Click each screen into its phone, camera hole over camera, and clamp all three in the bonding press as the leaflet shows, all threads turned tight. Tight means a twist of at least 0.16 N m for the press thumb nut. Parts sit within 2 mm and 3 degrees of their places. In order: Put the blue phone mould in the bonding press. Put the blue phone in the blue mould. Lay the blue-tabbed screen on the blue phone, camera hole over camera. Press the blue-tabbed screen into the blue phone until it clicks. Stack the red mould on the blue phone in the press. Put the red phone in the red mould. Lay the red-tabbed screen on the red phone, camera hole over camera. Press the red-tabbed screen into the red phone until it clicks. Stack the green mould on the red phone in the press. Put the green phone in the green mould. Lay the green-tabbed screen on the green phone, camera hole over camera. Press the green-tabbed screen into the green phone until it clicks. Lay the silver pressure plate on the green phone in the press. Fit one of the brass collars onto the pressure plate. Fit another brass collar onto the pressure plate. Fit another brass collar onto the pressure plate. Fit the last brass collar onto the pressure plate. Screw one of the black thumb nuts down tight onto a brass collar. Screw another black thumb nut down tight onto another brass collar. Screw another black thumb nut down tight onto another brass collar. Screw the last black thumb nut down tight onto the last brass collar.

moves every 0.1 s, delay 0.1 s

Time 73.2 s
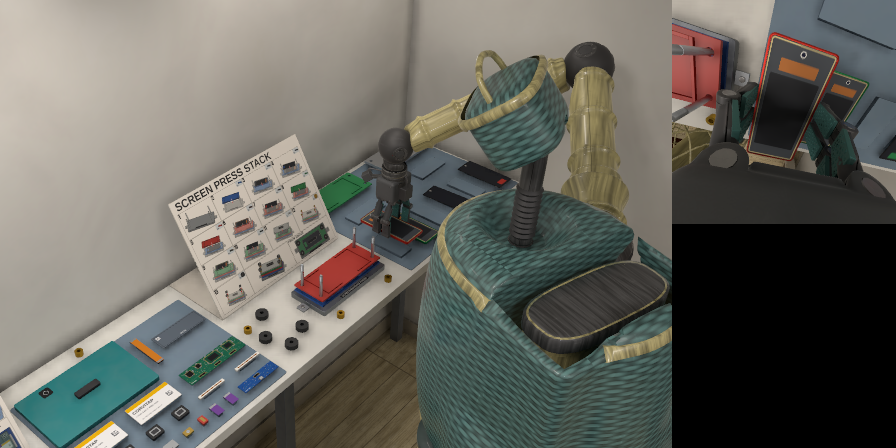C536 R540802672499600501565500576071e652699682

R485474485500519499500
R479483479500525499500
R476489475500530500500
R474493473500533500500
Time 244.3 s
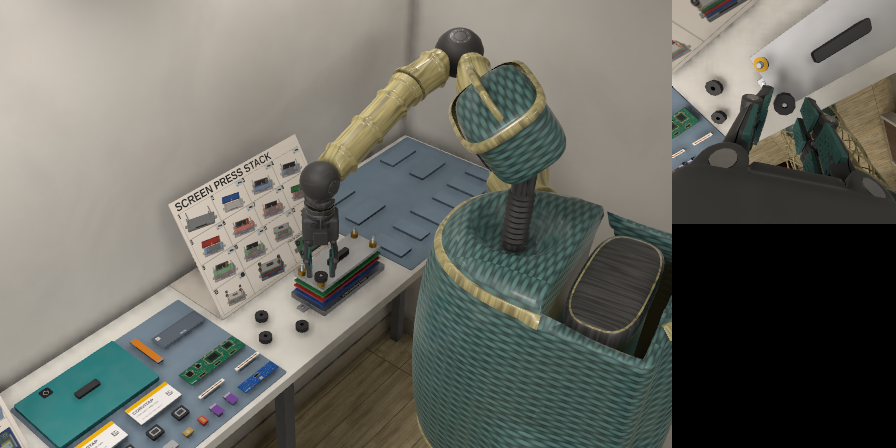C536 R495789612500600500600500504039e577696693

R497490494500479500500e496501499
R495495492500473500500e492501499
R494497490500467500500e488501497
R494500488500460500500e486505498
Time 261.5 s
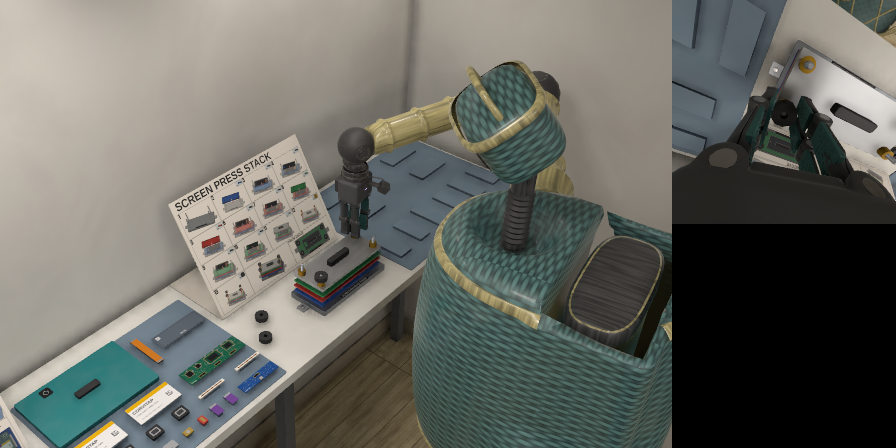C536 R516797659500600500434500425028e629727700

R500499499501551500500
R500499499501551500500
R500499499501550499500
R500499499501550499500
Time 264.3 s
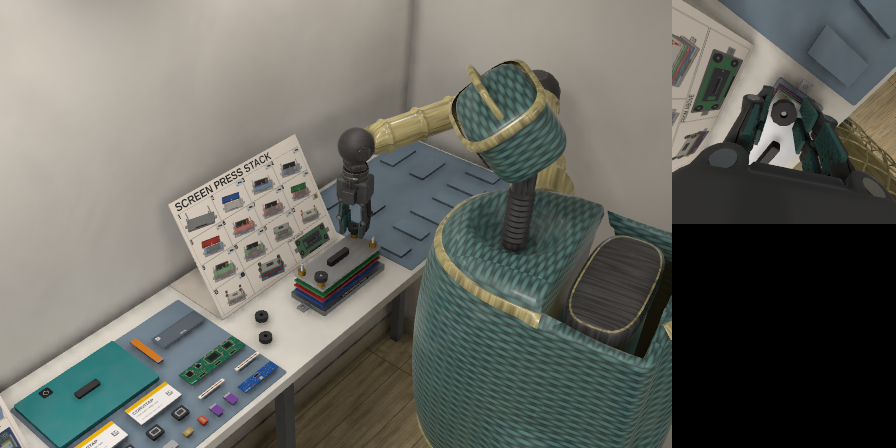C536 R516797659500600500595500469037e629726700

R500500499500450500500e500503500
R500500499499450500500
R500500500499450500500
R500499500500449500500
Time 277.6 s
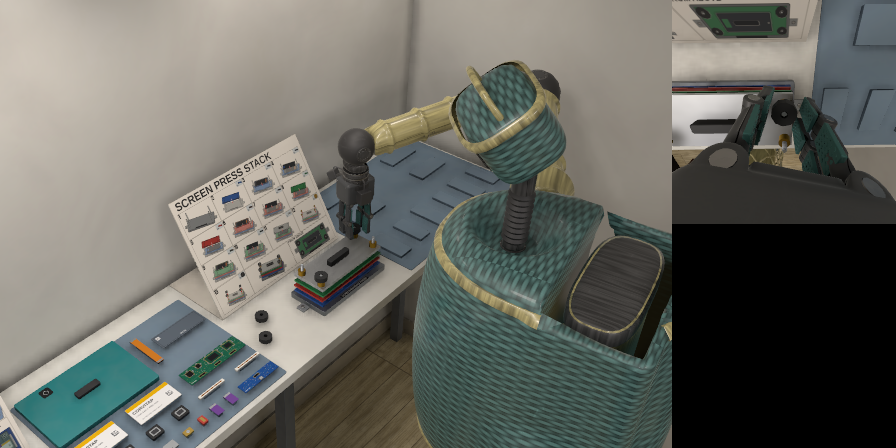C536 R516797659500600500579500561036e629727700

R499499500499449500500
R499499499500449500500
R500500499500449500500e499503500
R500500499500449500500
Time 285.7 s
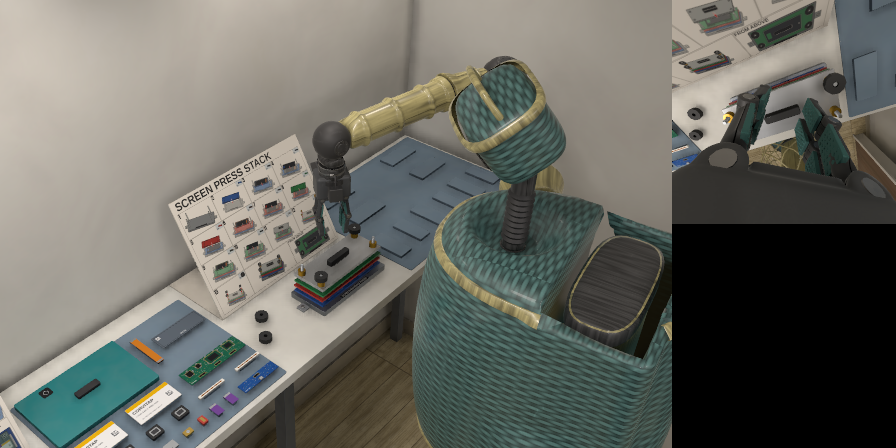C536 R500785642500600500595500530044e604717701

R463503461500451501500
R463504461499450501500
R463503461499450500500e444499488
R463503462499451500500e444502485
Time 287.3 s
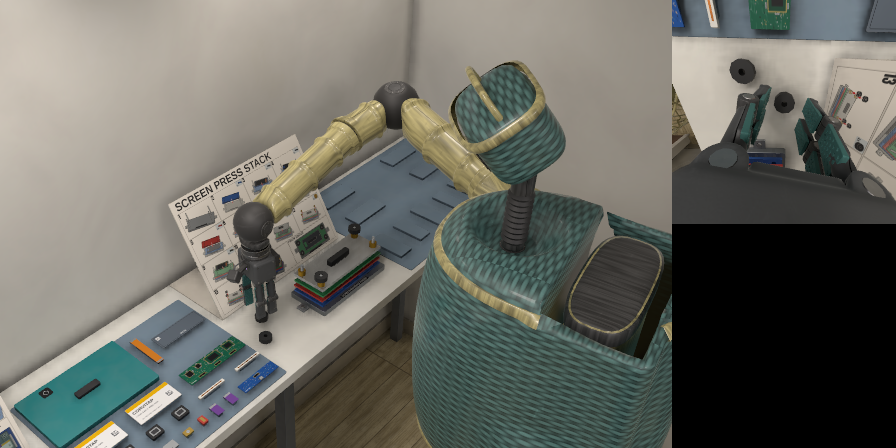C536 R460810601501600500444500583044e541728687

hold
hold
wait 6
R500501500
hold
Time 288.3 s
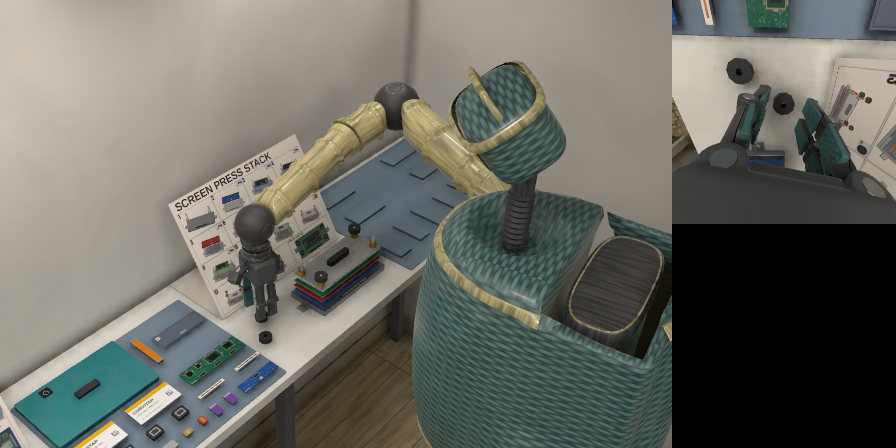C536 R460811601500600500444500583044e541728687

hold
hold
R500505500
R500511500
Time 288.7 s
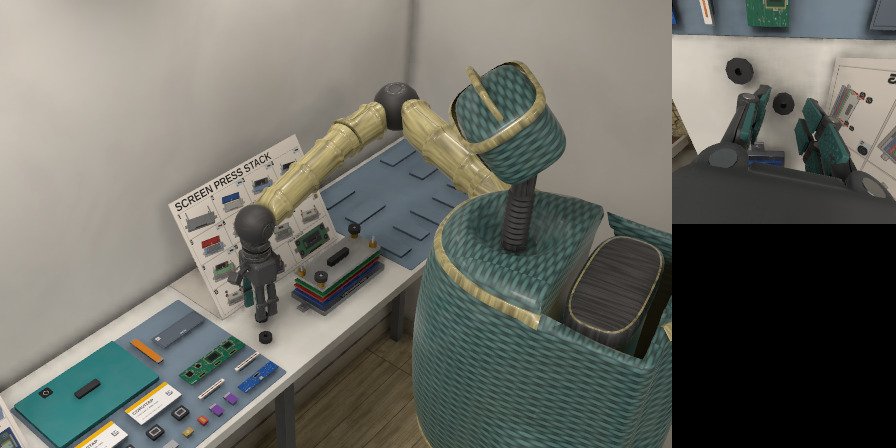C536 R460812601500600500444500583044e541729687

R500514499
R500513499
R501509500
R501506500
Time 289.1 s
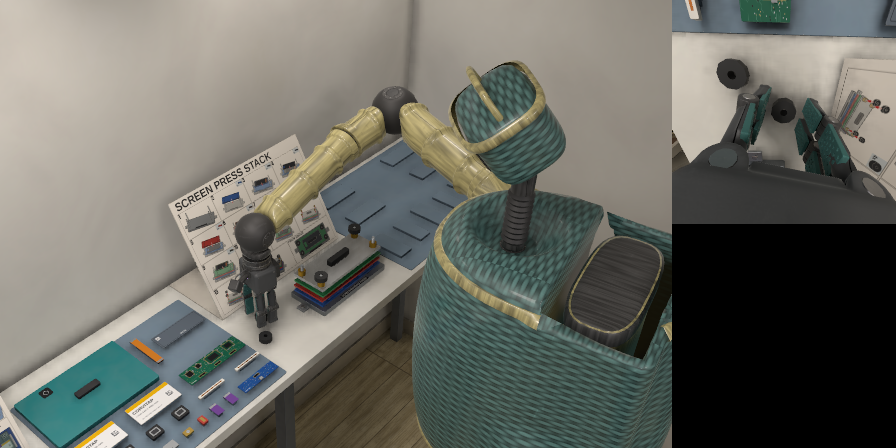C536 R460817601500600500444500583044e540731687

R500503500
hold
hold
R500500500500500500474
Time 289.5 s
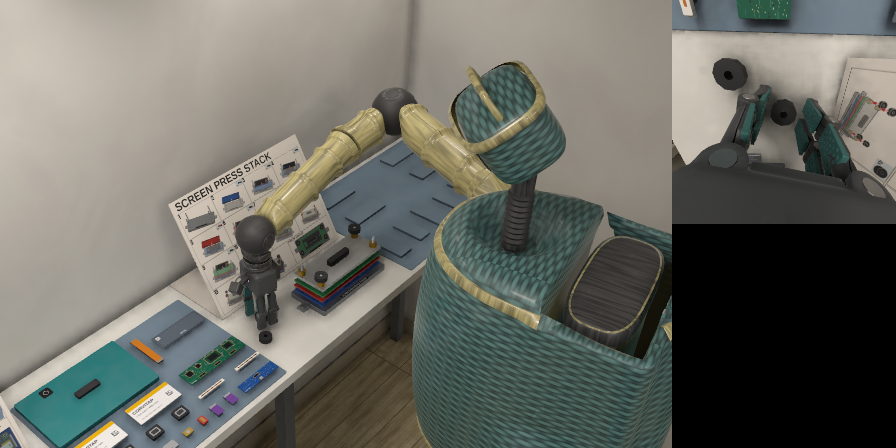C536 R460818601500600500444500583044e540732687

hold
hold
R500499499
hold
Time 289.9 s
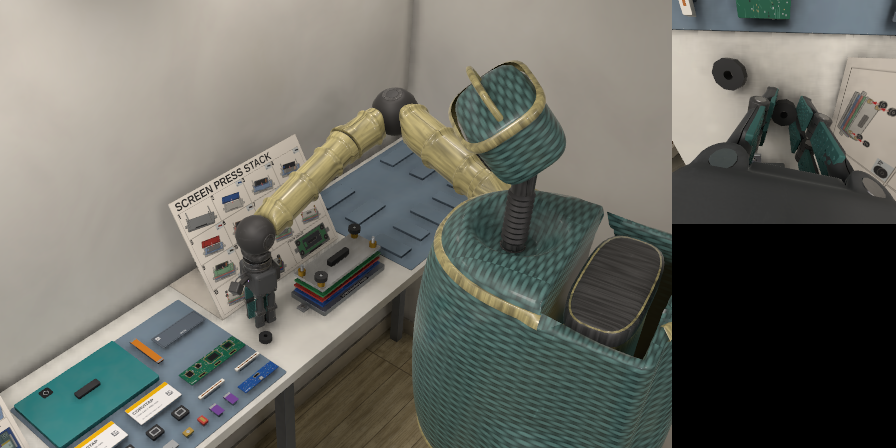C536 R460818601500600500444500583027e540732687

hold
hold
R500500500
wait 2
R500494500500499500500
R501487500500497500500
R503482502500491500500e505494502
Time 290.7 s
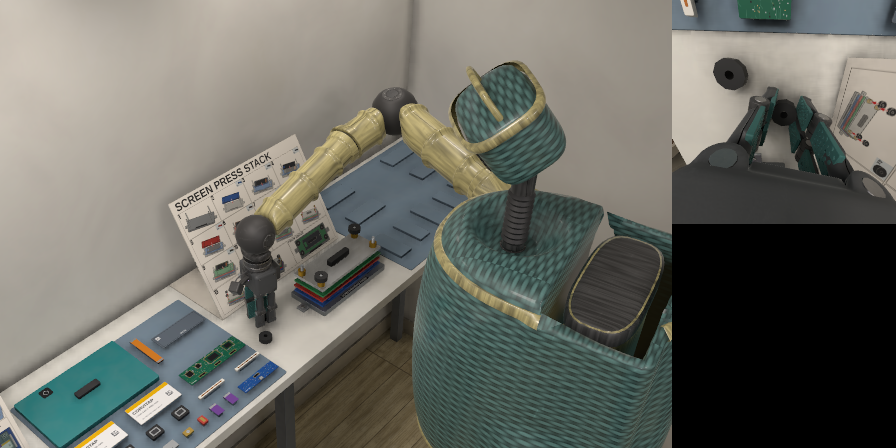C536 R460818601500600500444500583027e541731687

R504480504500484500500
R505480506499476500500
R507482507499470499500
R509482509500462499500e515492507
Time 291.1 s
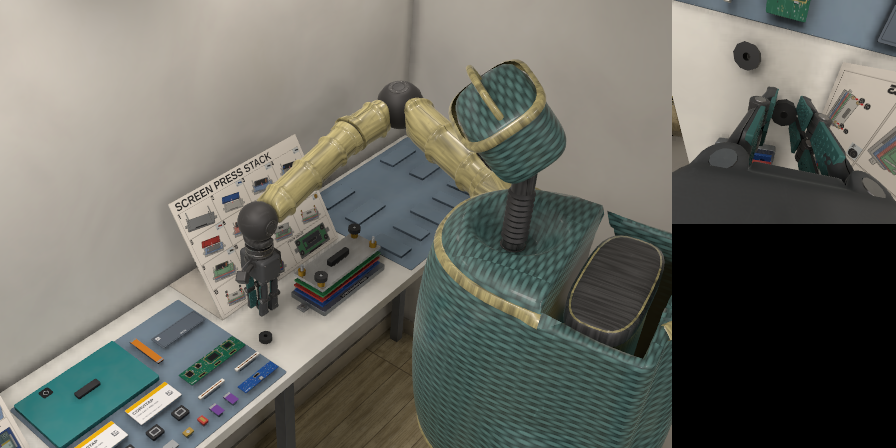C536 R462809603500600500426500567027e544727688

R511482510500455500500e515494506
R512482511500452500500e517494507
R512482512500451500500e517493506
R512483512500451499500e517494506
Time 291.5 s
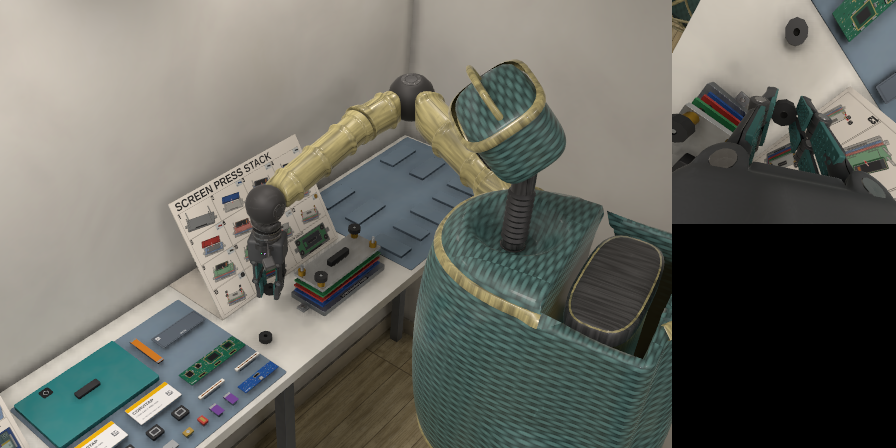C536 R467801608499600500400499500027e554723692

R511482512500450499500e517495506
R511482512500451499500e517496506
R512482511500452499500e519496507
R512482512500452500500e518496505
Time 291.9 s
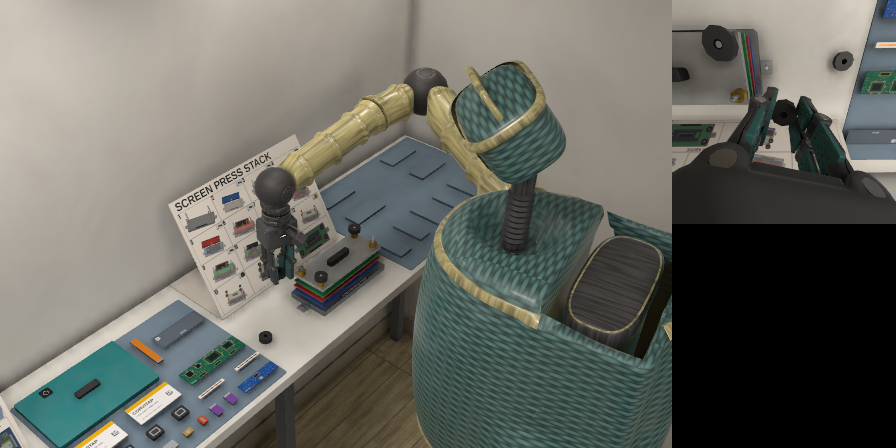C536 R472794613500600500420500440027e560722694

R511483511499452500500e518497505
R510487510500456499500e516497505
R509491509500461499500e513500504
R507496508500468500500e511502503
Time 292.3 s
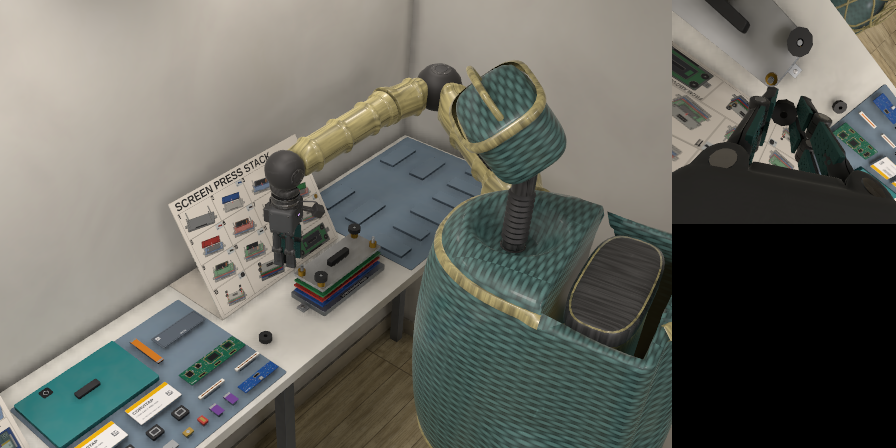C536 R477787618500600500485500401027e569721697

R506501506500475500500e509504503
R505508504500482500500
R503514503500486500500
R502514502500492500500
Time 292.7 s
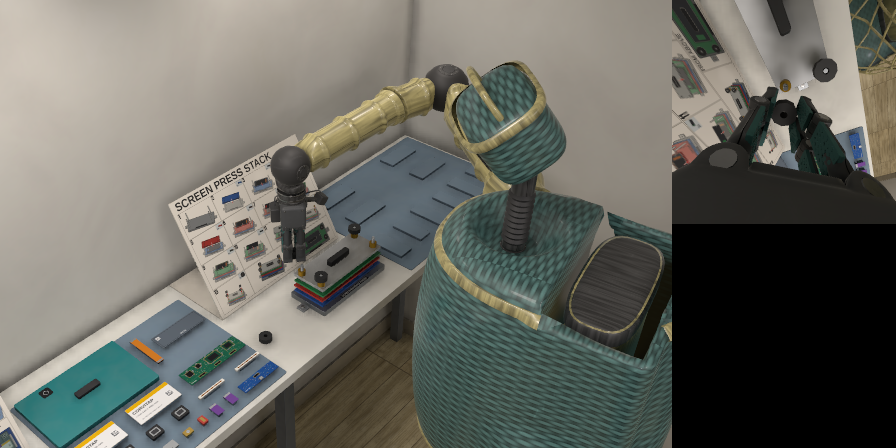C536 R480788621500600500520500402027e572723698

R501509500500497500500
R500503499
hold
hold
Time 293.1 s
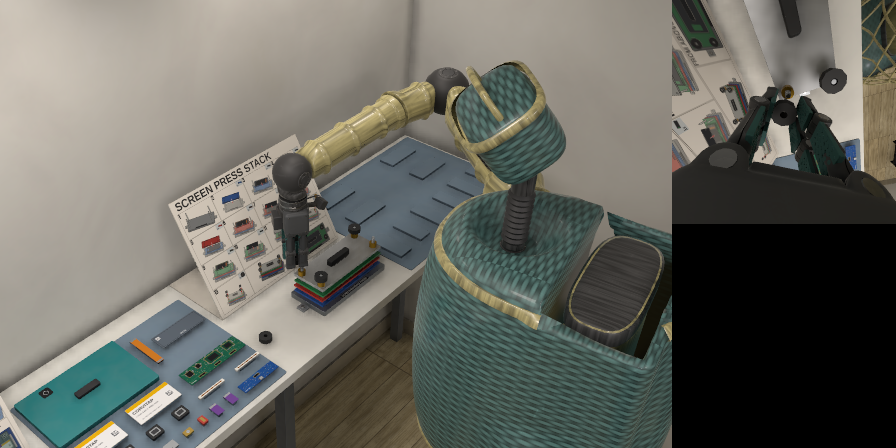C536 R480792621500600500525500403027e572724699

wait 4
R503501500
R507502501
R509502502
R508501502
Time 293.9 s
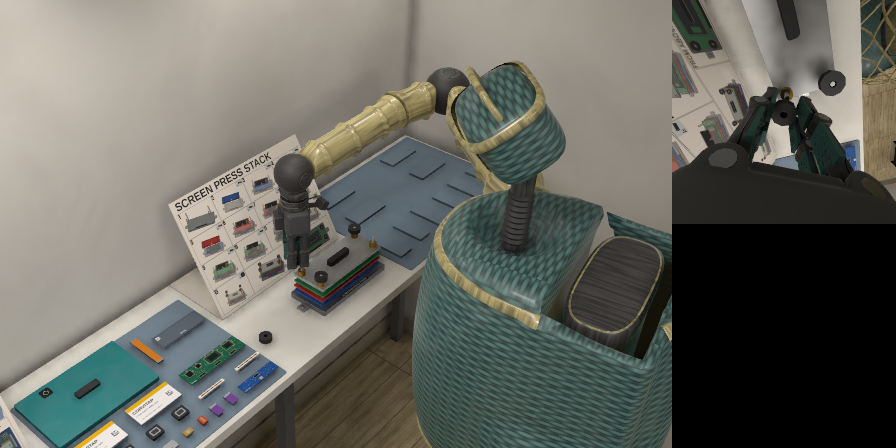C536 R481792621500600500525500403027e574724699

R505502501
R502502500
R501503500
R501504500
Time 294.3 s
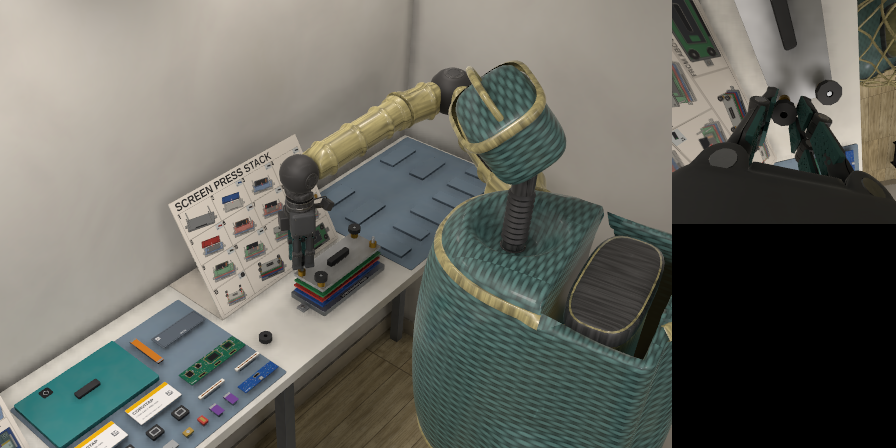C536 R484793622500600500525500403027e576725700

R500504499
R500504499
hold
hold
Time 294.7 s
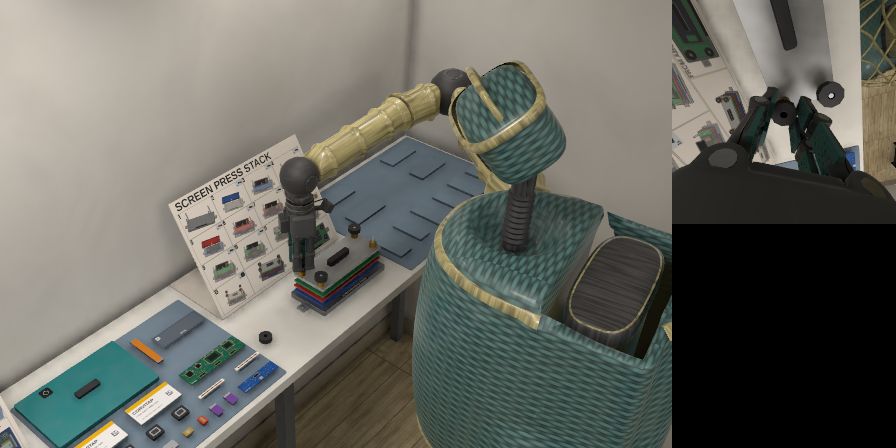C536 R484795622500600500525500403027e576725700

hold
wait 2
R500502500
R500505500
R500505499
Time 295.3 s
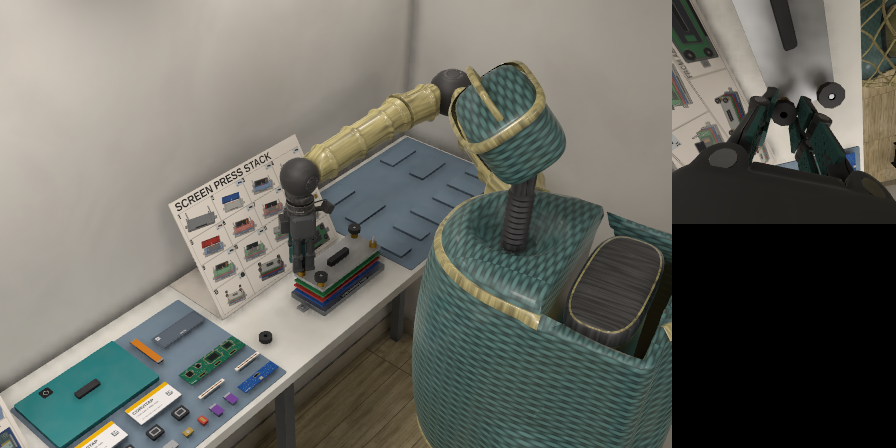C536 R484796622500600500525500403027e576726700

R499503500
hold
R499501500500502500500
R500501500500512500500e500503500
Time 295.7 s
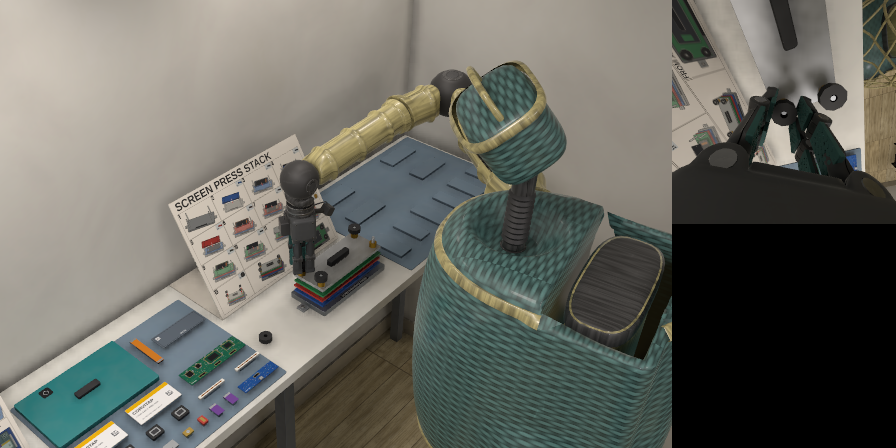C536 R484796622500600500524500403027e576726700

R500501500500525500500
R500501500500537500500
R499501500501546500500e499499500
R499501499501550500500
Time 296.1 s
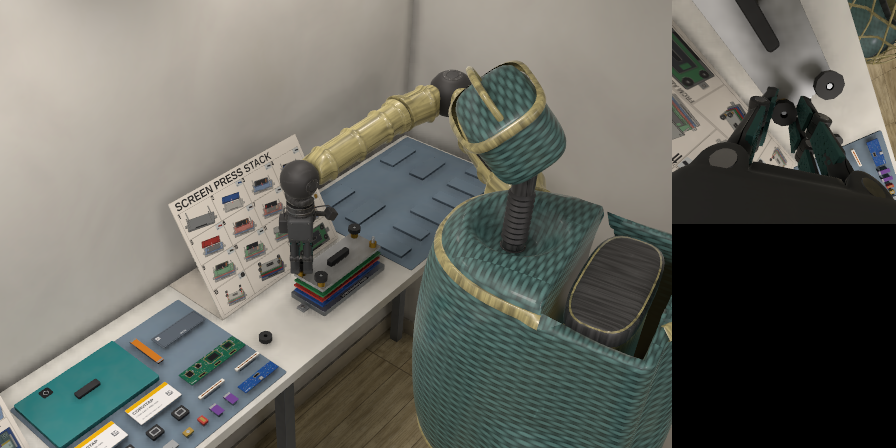C536 R484796622500600500491500400027e576726700

R499501499500551500500e498500499
R499501499500551500500
R499501499501550500500e499499500
R499501499501550500500
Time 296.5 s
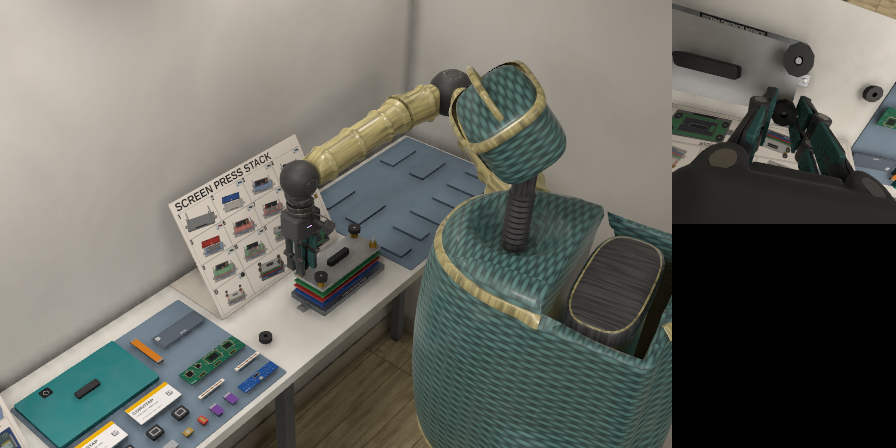C536 R484796622500600500425500434027e576725699

R499501499501551500500e500500501
R499501499501551500500
R499501499501550500500
R499501499501550500500e499499500
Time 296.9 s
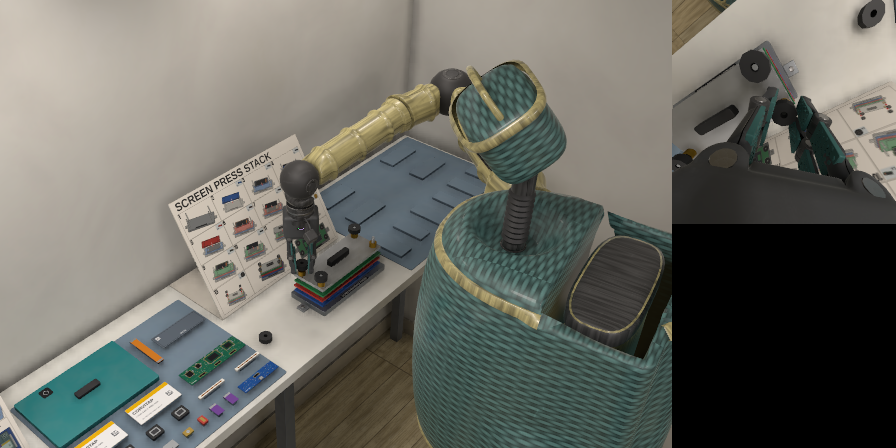C536 R484796622500600500401500513027e575724699

R499501499500551500500
R499501499500551500500
R498501499501550500500e498500500
R498500499501550500500
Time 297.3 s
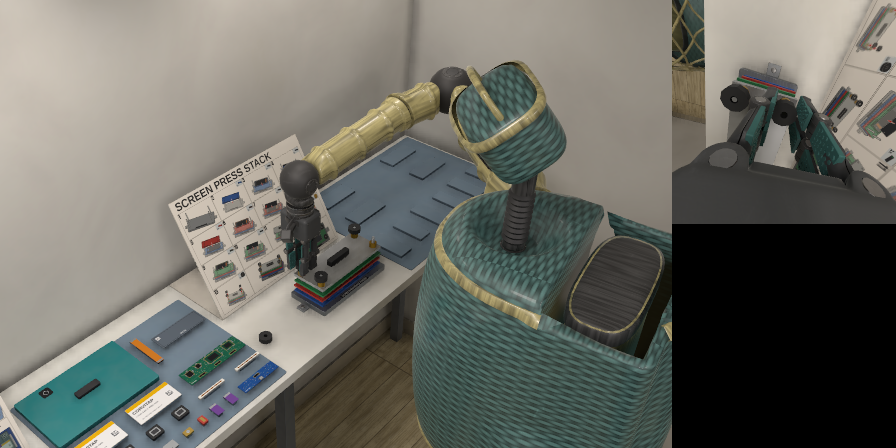C536 R484797622500600500430500572026e575724699

R498500500500551501500
R498500500501551501500e499498499
R498500500501551500500
R498500500501550501500
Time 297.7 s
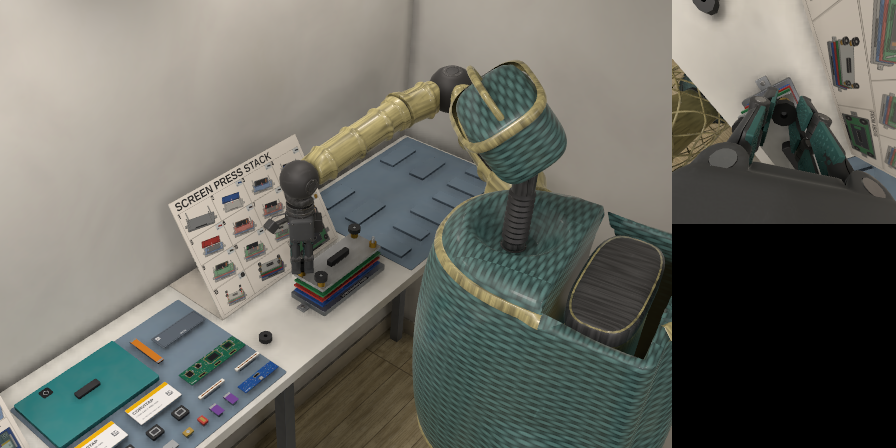C536 R484797622501600500499500600026e575723699

R498500500501550501500e500499500
R498500500501551500500
R499500500501551500500
R499500500501550500500e499498499
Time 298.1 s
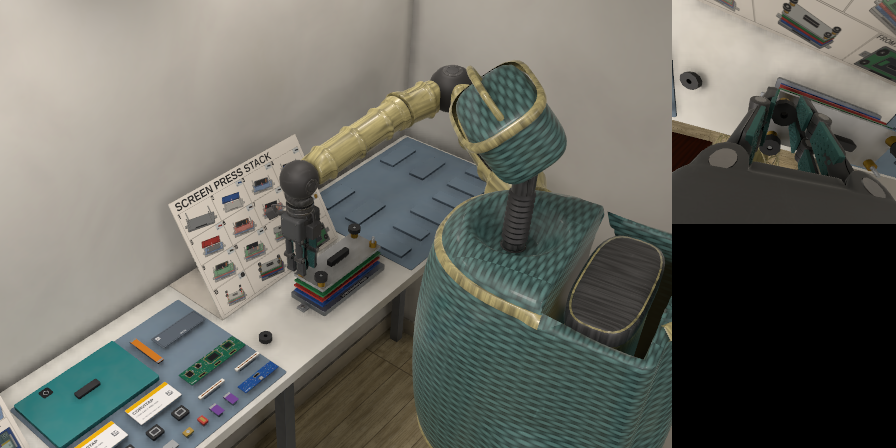C536 R484797622500600499568500573026e575722699

R499500500501550500500
R499500500501550500500e498498499
R499500500501544500500
R499500500501534500510
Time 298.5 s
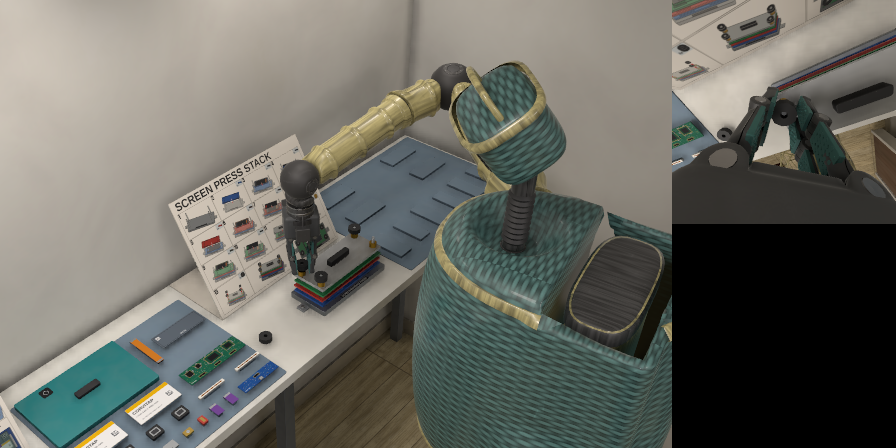C536 R484797622500600499600500498026e576721699

R499500500501511499500
R499500500501485499500e496502499
R500501499500466500500
R501501500500455500500
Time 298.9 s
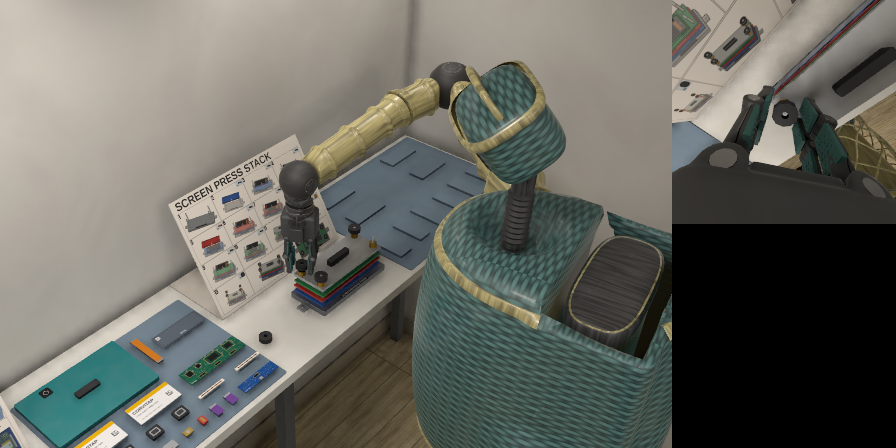C536 R484797622500600500599500489037e575721699

R501499500500451500500e500503500
R499499499500450500500
R499500499499449500500
R500500500499449500500e502502501
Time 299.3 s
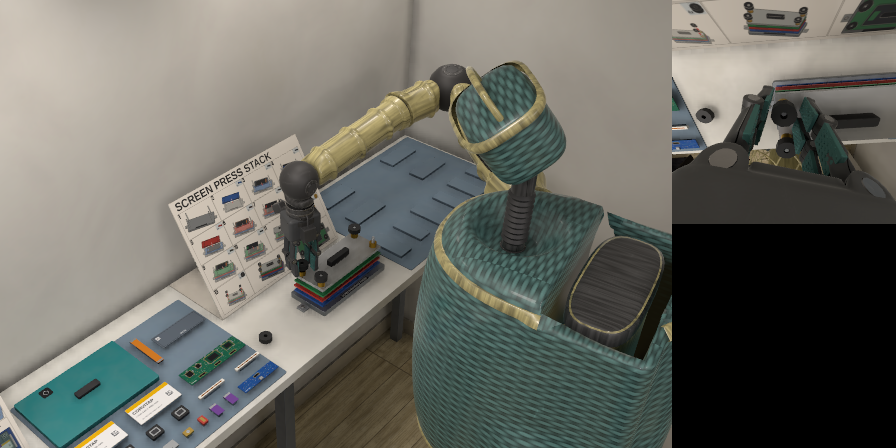C536 R484797622500600500583500556037e575722699

R500500500500450500500
R500500499500450500500e500504501
R500499499500450500500
R500500500500450500500e501504501
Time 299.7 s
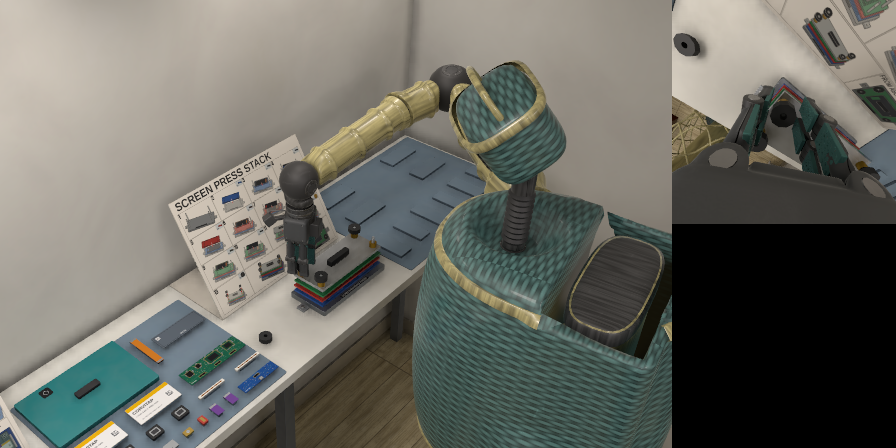C536 R484797622500600500521500598037e575723699

R500500500499449500500
R500500500499449500500
R500500500500450500500e500502500
R500500499500450500500
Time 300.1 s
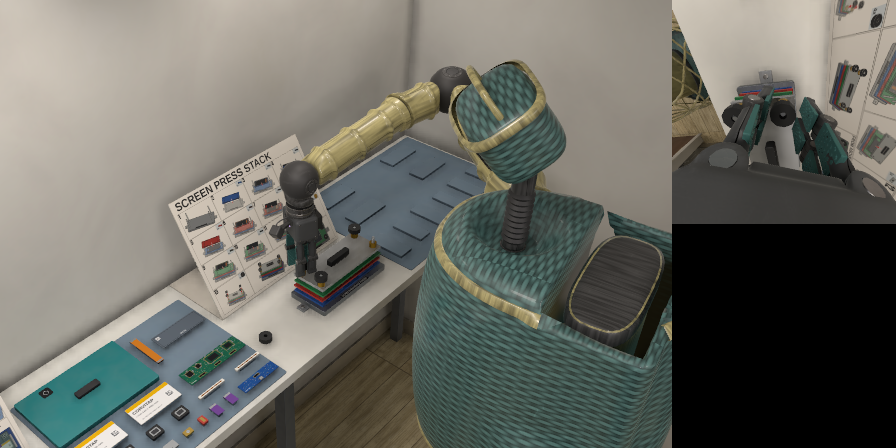C536 R484797622500600500447500585037e576723699

R500500499500450500500e498503499
R499499500500450500500
R500500500500449500500e500503500
R500499499500449500500
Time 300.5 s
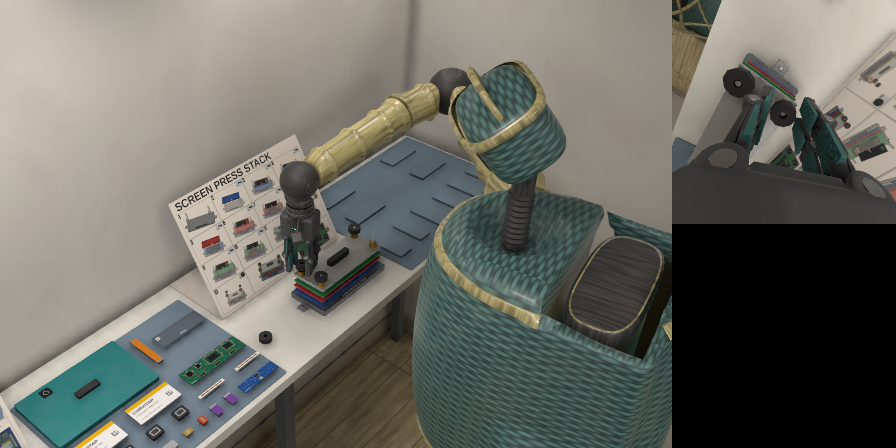C536 R484797622500600500403500526037e575724699

R500500499500450499500e498504500
R500500499500450499500
R500500500499449500500
R500500500499449500500e502502501
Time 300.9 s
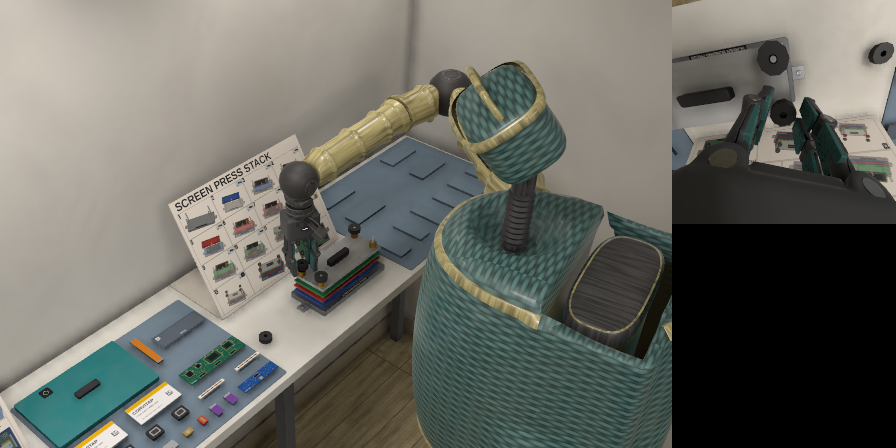C536 R484797622500600500412500452037e575726699

R500500500500450500500
R499500499500450500500e499503500
R499500499500450500500
R500500499500455500500
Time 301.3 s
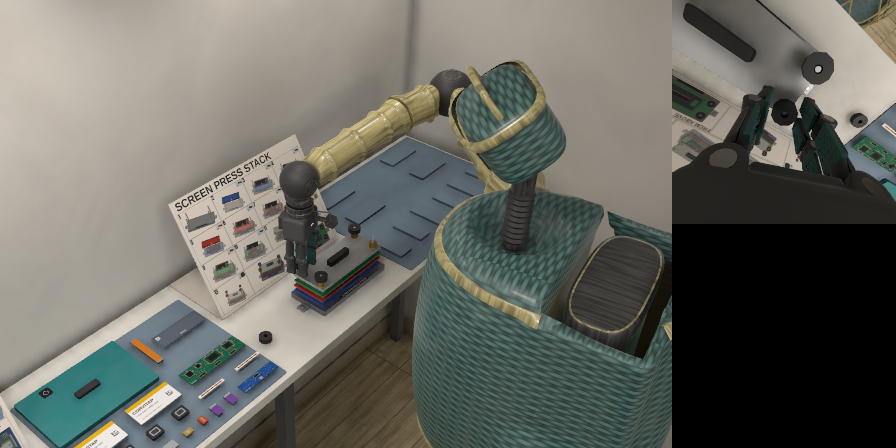C536 R484797622500600500470500405037e575726700

R500499500500464500480
R500500500500477500500e500502500
R500500500500490500500
hold
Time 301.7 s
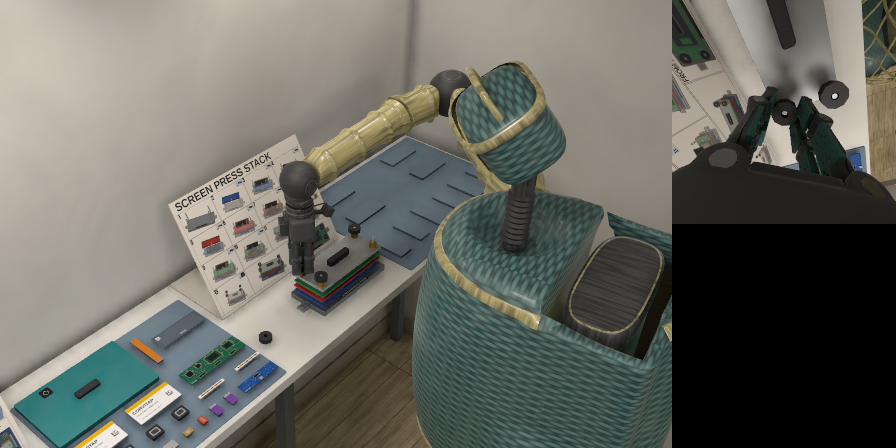C536 R484797622500600500525500403028e575727700

hold
hold
R500500500500513500500
R500500500500526500500
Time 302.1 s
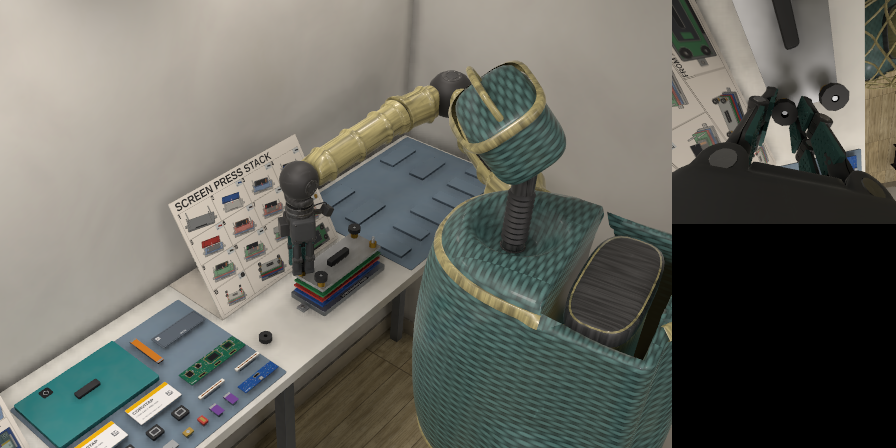C536 R484797622500600500518500402028e575726700

R500500500500538500500e500501500
R500500499500546500500
R500500499500550500500
R500500499500550500500e499500499
